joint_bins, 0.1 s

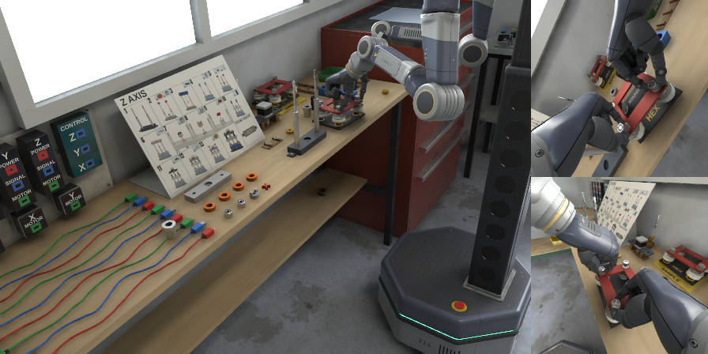R joints -22 9 6 87 41 -73 -19, 391 52 80, -35 39 -85, 74 67 0, 4, tips 14 32 124, 16 59 126, 6 44 72, -10 40 64, -21 39 58. L joints -69 -19 43 113 -5 -64 7, 400 155 80, 8 22 -97, -94 35 0, 5, tips 16 -31 125, 16 -59 126, 7 -44 72, -10 -40 64, -21 -39 58. Torso joints 669. Base. Camera -336 1414 698, 56 -65 -51, -79 -61 -8

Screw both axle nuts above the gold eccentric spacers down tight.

121 114 123 141 104 153 171 0 128 128 128 128 127 128 128 128 127 128 128 127 128 128 128 115 118 146 125 164 135 90 0 128 128 128 128 128 128 128 128 127 128 128 127 128 128 128 128 128 128 128
